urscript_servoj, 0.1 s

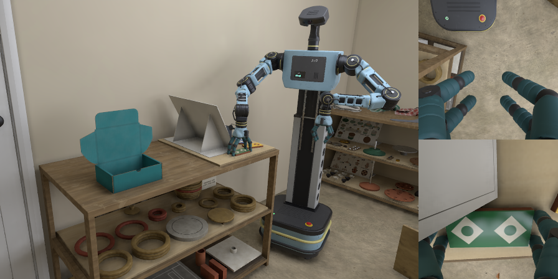R joints 56 19 -68 49 59 -76 -134, 569 -191 24, 0 0 -100, -94 33 0, 111, tips 19 -63 131, 19 64 131, -19 64 131, -19 -64 131. L joints 29 54 -64 131 48 -91 -21, 303 165 90, 1 0 -100, 0 100 0, 34, tips 18 25 131, 19 -25 131, -19 -24 131, -19 24 131. Torso joints 767. Base. Camera 2036 520 565, -82 -50 -28, -53 85 2
servoj([0.9722, 0.3358, -1.1807, 0.8524, 1.0344, -1.3246, -2.3310]) # right
rq_move(2) # right
set_thumb([0.019, -0.063, 0.131]) # right
set_index([0.019, 0.064, 0.131]) # right
set_middle([-0.019, 0.064, 0.131]) # right
set_ring([-0.019, -0.064, 0.131]) # right
servoj([0.5128, 0.9380, -1.1224, 2.2938, 0.8366, -1.5910, -0.3720]) # left
rq_move(178) # left
set_thumb([0.018, 0.025, 0.131]) # left
set_index([0.019, -0.025, 0.131]) # left
set_middle([-0.019, -0.024, 0.131]) # left
set_ring([-0.019, 0.024, 0.131]) # left
set_torso([0.767])
set_base([0.000, 0.000, 0.0000])

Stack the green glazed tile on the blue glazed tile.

servoj([0.9707, 0.3368, -1.1810, 0.8554, 1.0339, -1.3246, -2.3267]) # right
rq_move(17) # right
set_thumb([0.019, -0.062, 0.131]) # right
set_index([0.019, 0.062, 0.132]) # right
set_middle([-0.019, 0.063, 0.131]) # right
set_ring([-0.019, -0.057, 0.132]) # right
servoj([0.5129, 0.9381, -1.1223, 2.2947, 0.8366, -1.5917, -0.3714]) # left
set_middle([-0.019, -0.023, 0.131]) # left
set_base([0.000, 0.000, 0.0001])
